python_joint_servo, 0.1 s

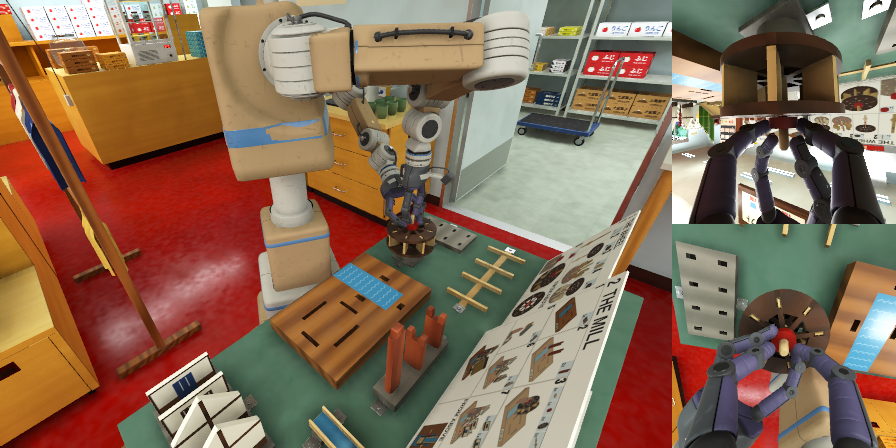R joints 93 21 -117 117 -65 -10 -34, 296 -180 138, 0 0 -100, -79 -62 0, 20, tips 0 -18 146, 0 18 147. L joints 58 1 -118 73 7 5 -28, 297 -176 115, -1 -91 -42, 100 -1 0, 26, tips 0 21 146, 0 -22 146. Torso joints 618. Base. Camera -70 -834 597, 20 81 -55, 96 -27 -4
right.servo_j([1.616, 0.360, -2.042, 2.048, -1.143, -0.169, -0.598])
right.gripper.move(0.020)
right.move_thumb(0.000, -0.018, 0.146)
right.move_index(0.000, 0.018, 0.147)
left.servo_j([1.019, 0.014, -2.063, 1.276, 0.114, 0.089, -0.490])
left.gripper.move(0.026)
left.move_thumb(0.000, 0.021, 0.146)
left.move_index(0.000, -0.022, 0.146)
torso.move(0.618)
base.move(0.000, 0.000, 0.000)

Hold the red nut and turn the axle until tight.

right.servo_j([1.583, 0.378, -1.996, 2.042, -1.184, -0.181, -0.165])
right.move_thumb(0.000, -0.019, 0.146)
left.servo_j([1.019, 0.014, -2.063, 1.277, 0.114, 0.088, -0.490])
left.gripper.move(0.012)
left.move_thumb(0.000, 0.010, 0.142)
left.move_index(0.000, -0.005, 0.140)
